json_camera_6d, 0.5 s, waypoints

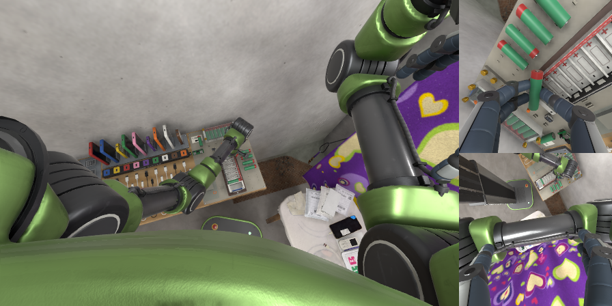R 243 -48 231, 0 41 91, 17 -90 40, 126, tips 0 -75 146, 12 74 147, -12 74 147. L 16 -6 991, 3 16 99, -59 80 -11, 13, tips 0 14 145, 12 -15 146, -12 -16 146. Base. Head 10 66. Camera 1814, 0 -41 -91
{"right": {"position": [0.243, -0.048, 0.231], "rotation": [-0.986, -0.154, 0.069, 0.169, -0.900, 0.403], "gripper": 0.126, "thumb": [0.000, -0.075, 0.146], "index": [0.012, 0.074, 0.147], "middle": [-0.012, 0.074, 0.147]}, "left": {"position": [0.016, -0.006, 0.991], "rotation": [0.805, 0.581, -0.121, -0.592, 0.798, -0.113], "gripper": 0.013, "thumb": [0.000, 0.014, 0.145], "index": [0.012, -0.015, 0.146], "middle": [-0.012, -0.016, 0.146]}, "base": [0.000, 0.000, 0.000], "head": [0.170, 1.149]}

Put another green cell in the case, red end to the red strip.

{"right": {"position": [0.243, -0.048, 0.231], "rotation": [-0.986, -0.154, 0.069, 0.169, -0.900, 0.403], "gripper": 0.126, "thumb": [0.000, -0.075, 0.146], "index": [0.012, 0.074, 0.147], "middle": [-0.012, 0.074, 0.147]}, "left": {"position": [-0.009, 0.016, 0.984], "rotation": [0.966, -0.236, 0.103, 0.249, 0.958, -0.142], "gripper": 0.000, "thumb": [0.000, 0.007, 0.142], "index": [0.012, -0.009, 0.144], "middle": [-0.012, -0.010, 0.144]}, "base": [0.000, 0.000, 0.000], "head": [0.168, 1.147]}
